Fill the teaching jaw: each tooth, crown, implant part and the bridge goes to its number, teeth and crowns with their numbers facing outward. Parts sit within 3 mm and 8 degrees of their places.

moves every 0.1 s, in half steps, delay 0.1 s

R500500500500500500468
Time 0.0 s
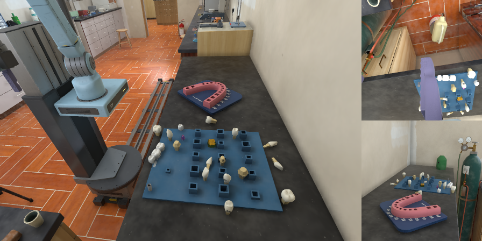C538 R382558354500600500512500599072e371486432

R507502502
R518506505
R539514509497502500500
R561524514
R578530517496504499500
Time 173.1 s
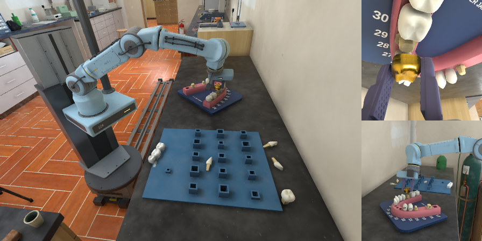C538 R531607440506594534402500518032e449552438

R500524500
R500516500
R499514501
R500516500
R500512500
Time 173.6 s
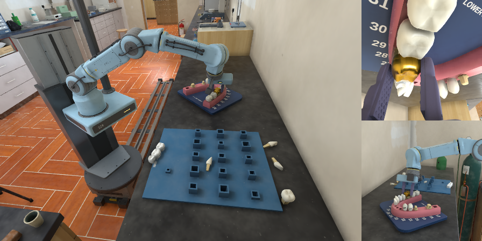C538 R531612440506594534402500518032e449552438

R500508500
R500504500
hold
hold
R500500500500500500510
R500500500500500500508
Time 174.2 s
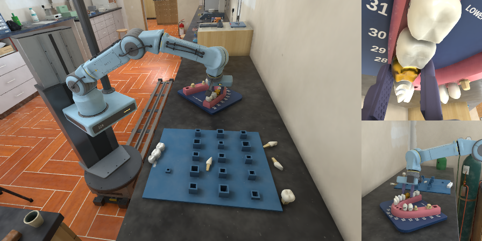C538 R531614440506594534402500518032e449553438

hold
hold
hold
R499496501
R497490500
R496476499
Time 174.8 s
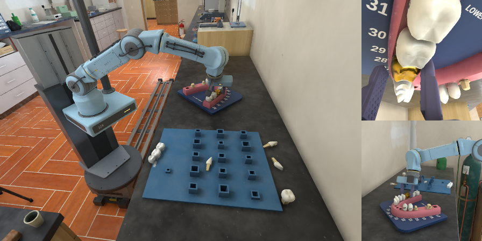C538 R531614440506594534402500518040e449553438

R494468491496500501500
R491468467489500503500
R488476439482502504482
R483492408472504508500
R478502388466504511500
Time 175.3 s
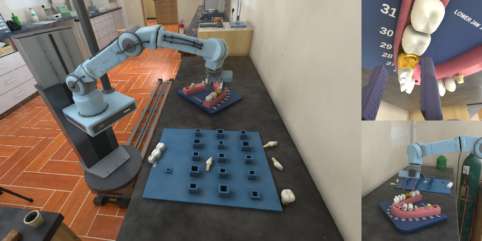C538 R529607433505596526402500518039e448550437

R476508378463504511500
R474510369460504511500
R474508367457502511500
R475508368457502511500
R475508368459504509500
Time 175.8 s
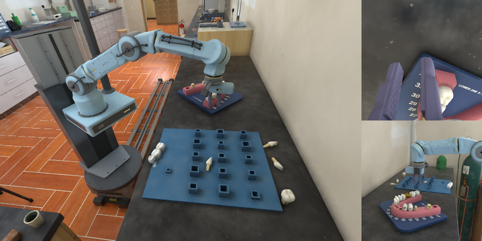C538 R522608399496599491403498523022e449554433

R475510371459504509500
R475512371457504511500
R475514371457504511500
R476518372456502509500
R480518382459502506500
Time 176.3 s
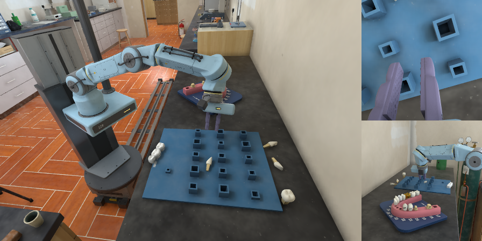C538 R515611364485588454404498528022e451566425

R486516414469502505500
R490512443479500504500
R496504473489500503500
hold
R501502499
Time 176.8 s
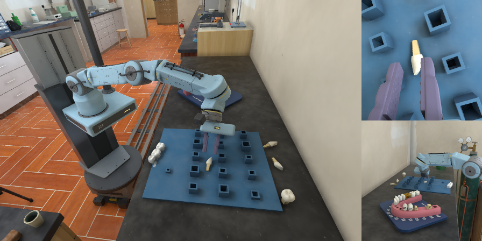C538 R511614343480573434404501529022e452577419

hold
R501504501
R504516510
R504530516
R503526509
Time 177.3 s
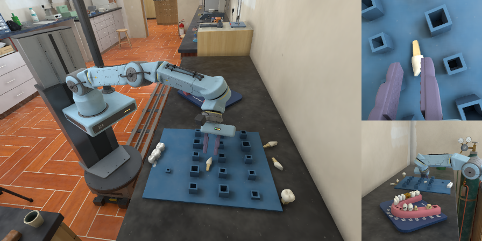C538 R512616344480573434404500529022e452577419

R500514497
R497514489
R496518484
R495518483
R496516484
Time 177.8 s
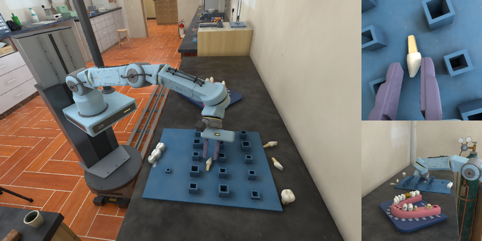C538 R512621343480573434404500529022e453579419

R497512489
R499510493
hold
R497510494501500501479
hold
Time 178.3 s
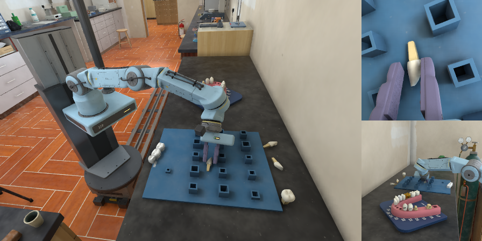C538 R511623341481573434404501529021e452581417

hold
hold
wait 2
R496502499
R496494499
R494478500499502501500
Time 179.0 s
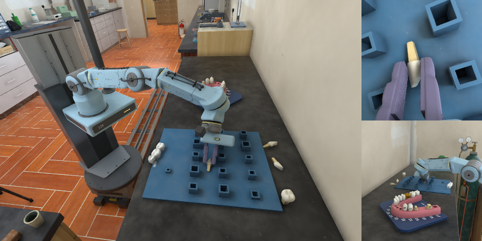C538 R511623340481573434404501529016e452582417

R494462506499504499500
R484462524500510497500
R468468542500518497500
R455478560500526494500
R445490573500530494500
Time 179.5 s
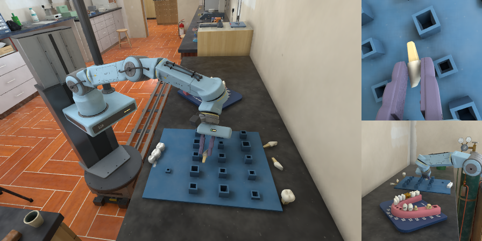C538 R507615345477573436407502536016e451570422

R435500585499536496500
R429502594496542496500
R429504597493544496500
R429506597493542496500e490454571
R441508580494534497500
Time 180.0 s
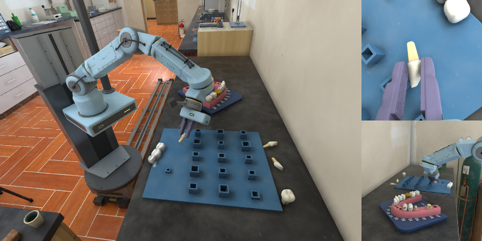C538 R490615368460573444425509565016e448549440

R460504556494524500500
R478502529497514500500
R494502511
R499502501
hold
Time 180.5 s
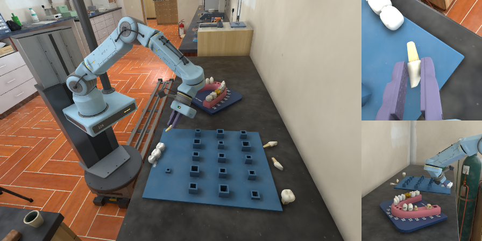C538 R480616381451572450439513578016e446543449

hold
R500508500
R500520500501502501500
R501530499
R501532499
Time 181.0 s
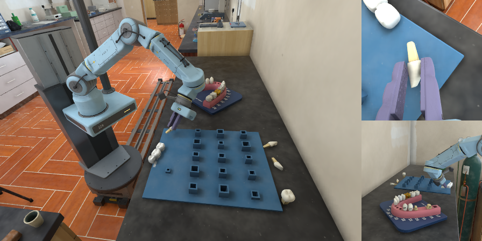C538 R480619381451572451440512579016e447545449

R500526500
R499516501
R500510500
hold
hold
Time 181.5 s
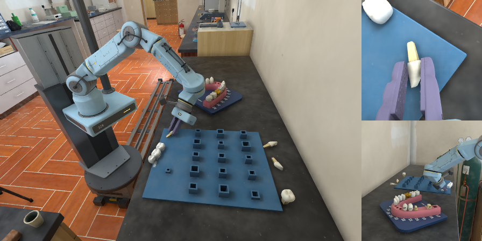C538 R480623381450572451440512579016e448547448

R501504501500500500510
R501504501500500500506
hold
hold
R500498500
R499496501
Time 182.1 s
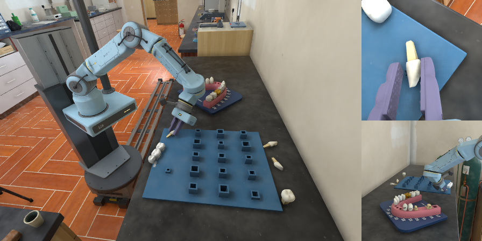C538 R480624381450572451440512579022e449548448

R499490501
R500480503500498503500
R501470504500498506500
R507466510498494516500
R511470514498490524506
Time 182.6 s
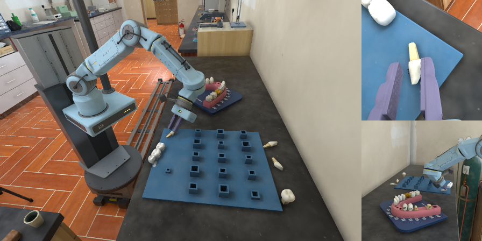C538 R480620382449571450439511578022e448546449

R513480516497490525500
R508490511497492520500
R506496506500496511500
hold
hold
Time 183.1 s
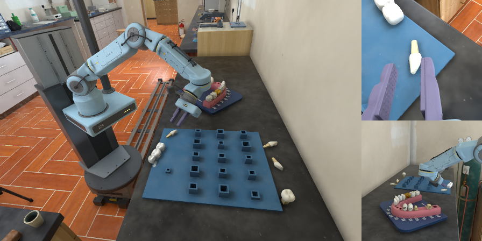C538 R483615385442560445432500573028e451550453

hold
R506516503500502500500
R510532504500504500500
R504528501
R494514494
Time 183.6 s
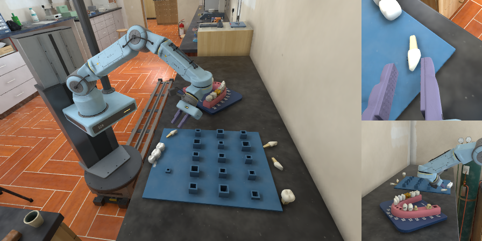C538 R484618386440560446433500574028e452553453

R489510491
R487514487
R486514486
R486514486
R493510490
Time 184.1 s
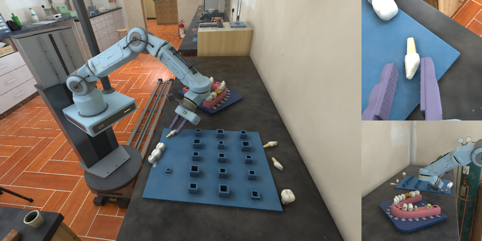C538 R481622383440560447433500575028e453554451

R497506491
hold
hold
R501500501500500500472
hold
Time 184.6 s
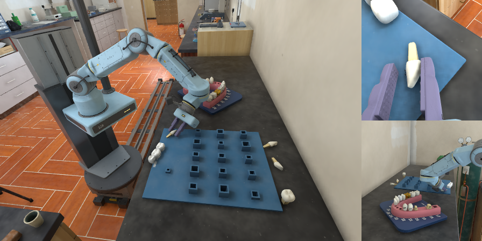C538 R480624381440560447433500575028e453554450

R500500500
hold
hold
hold
R500494500
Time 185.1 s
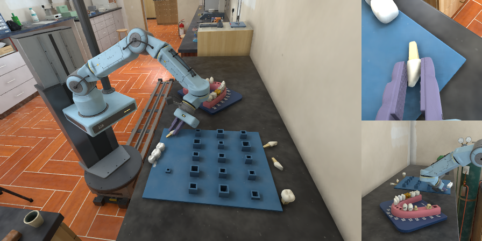C538 R480624381440560447433500575016e453554450

R501488499499502496500
R507482499492510486500
R511480497483518477500
R517482497475528463500
R523484495468538450500
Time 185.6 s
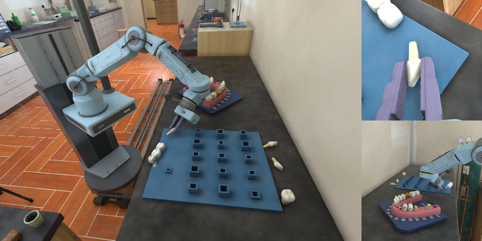C538 R482620381443563447442516580016e452553450

R527486493467544446500
R528488495468544447500
R528488495470546446500
R528486495470550443500
R530488493473552443500
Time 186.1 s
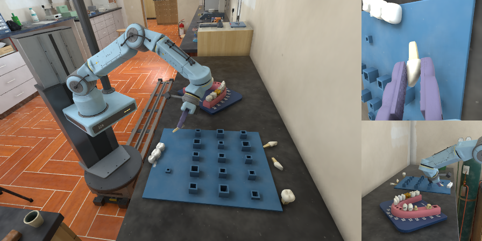C538 R489616379456573448498558582016e451551451

R531486495475552443500e504502510
R531488498477552445500e504502510
R531488498480554445500e503502506
R531486495482556445500e503502503
R533486496484556446500e503504503
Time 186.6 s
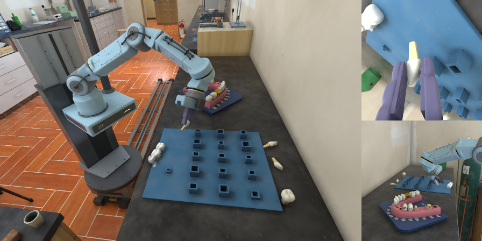C538 R498612378471581449566555551016e451551453

R534488498487556446500
R533490496488556445500
R531490498491556448500
R527496499494550453500
R521502496495536466500
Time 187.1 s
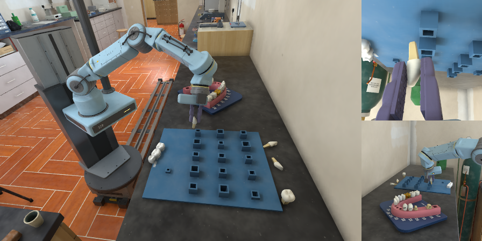C538 R507609377487586451599515500016e452552454

R513504499497522480500
R506502500499512490500
hold
R500500500
hold
R500502500
R500506500501502499500
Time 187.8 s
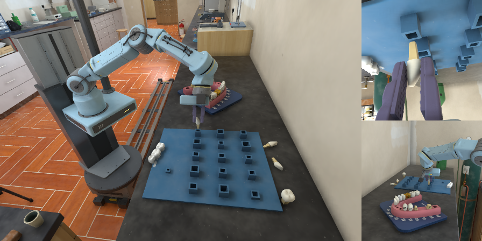C538 R509610377491587451599501484016e453553454

R500512500501506499500
R499514499
R500514500
R500516500
R500520500
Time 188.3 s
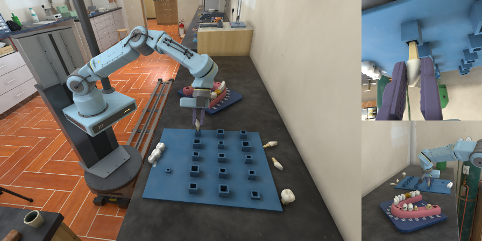C538 R509613377491587452598500482016e453555454

R500520500
R500520500
R500514500
R500508500
R500502500
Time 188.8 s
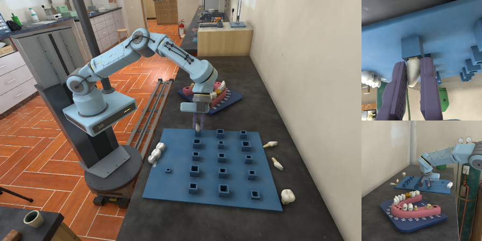C538 R509618377491587452598501482016e454557454

hold
hold
R500500500500500500510
R500500500500500500508
hold
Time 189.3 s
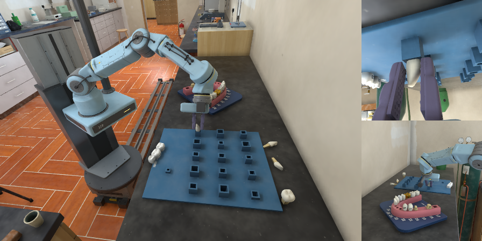C538 R509618377491587452598501482023e455557454

hold
R500498500
R501494499
R504482499
R503468500
R496460501504492501500
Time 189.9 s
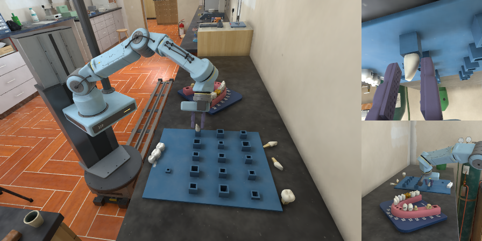C538 R510615377491587452598500482024e454557454

R483462503511480506500
R466472505523466509500
R453486512532450510500
R445494512534440509516
R445500515534436506500
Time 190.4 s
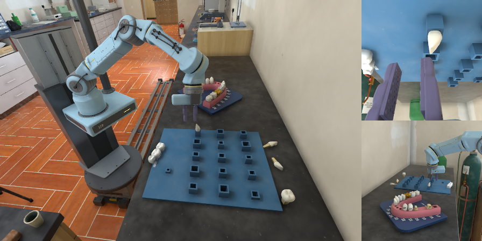C538 R501608378498594467599508514024e446543449

R443500516533436502500
R443498516531436498500
R453496515524446496500
R467498509518460496500
R484500507510478499500
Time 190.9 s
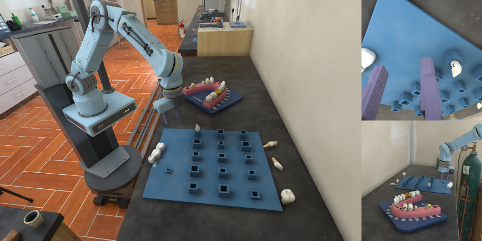C538 R487608382509599495575496566040e428527437

R494500503
hold
R500500500500500500500
hold
R504498499501494501486
R517496497500486506500
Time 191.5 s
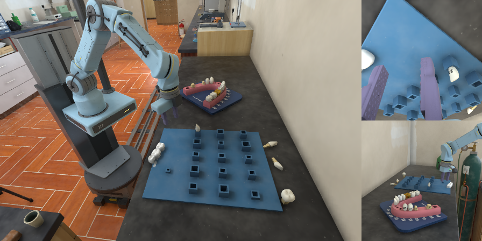C538 R486608383510600498571494570040e426526434

R534494495500472511500
R551492492501456518500
R557492490504448521500
R552498491507454518500
R548502492507458516500
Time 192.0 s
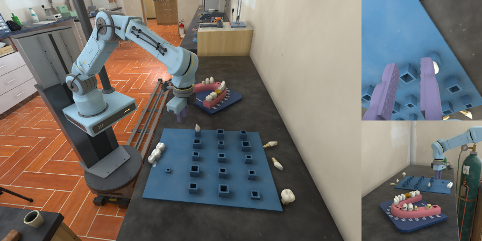C538 R496606381497600501546501589026e435537429

R543506492505462514500
R534506495505468511500
R527504496506476509500
R514504497503488506500
hold
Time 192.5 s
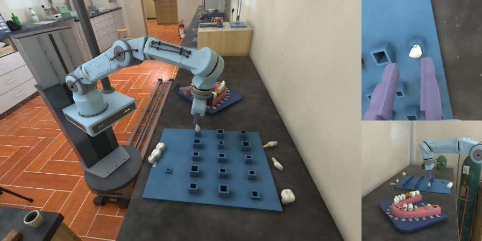C538 R507606380484599503515499599026e446558421

hold
hold
R506510500501498499500
R510518499
R507524499500498500500
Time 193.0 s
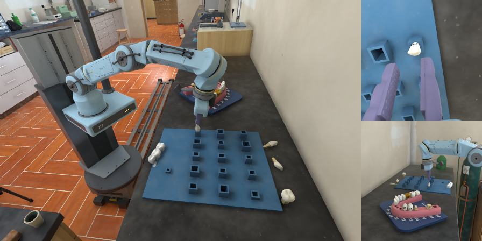C538 R508607380483599503512499599026e447561420

R500524500
R496524501
R496526501
R496526501
R497522500
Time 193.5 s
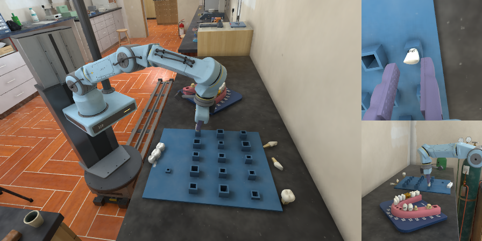C538 R508614380483599503512499599026e447562421

R497514497
R497508494
R497504494
hold
R500500500
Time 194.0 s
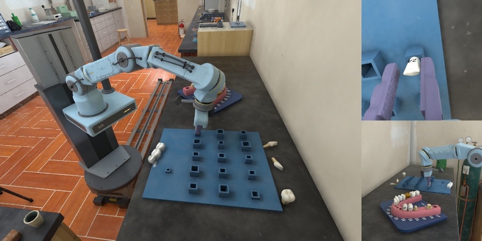C538 R507618379483599503512499599026e447561420

R500500500500500500474
hold
R500500500
hold
hold
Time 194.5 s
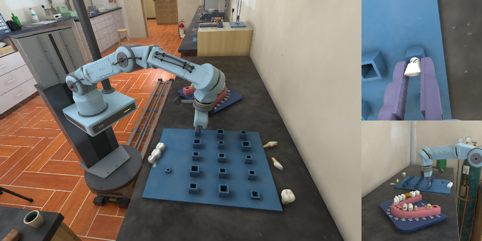C538 R507618379483599503511499599015e447561420

hold
R500494500
R500486500
R501474501
R503464506500504500500
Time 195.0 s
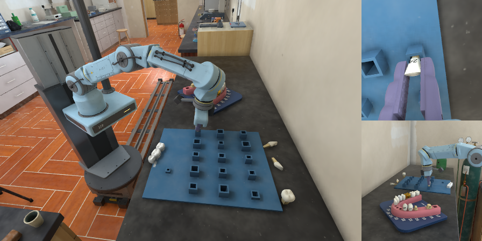C538 R507616379483599503511499599014e447561420

R510458524499518499500
R519462546496532496500
R529468573494550494500
R535476588494566494500
R541478600496572496500
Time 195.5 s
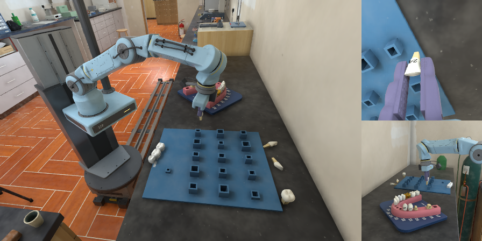C538 R512606391488599505542501591014e447556426

R542480601496572496500
R542482604499574496500
R541482602499576496500
R541484597500574497500e513502565
R544486602501576496500
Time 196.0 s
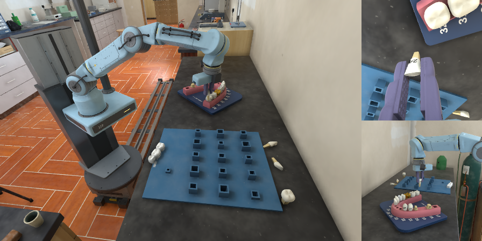C538 R524601419496600508591500542014e450551443

R542494601503574497500
R542498601504574499500
R542502601506574497500
R541502600506574497500
R540500595509570497500
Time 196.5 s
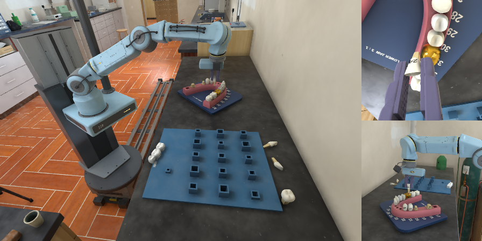C538 R535599447505599511596498472014e454554460

R538504588510566499500
R529502567507550499500
R518500544504532499500
R508500520503516500500
hold
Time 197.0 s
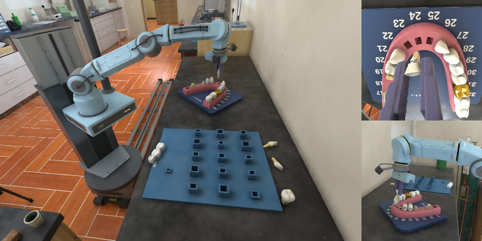C538 R543600466511599513573500432014e457562468

R501500499
hold
hold
R501504499497502497500
R501508499496502496500
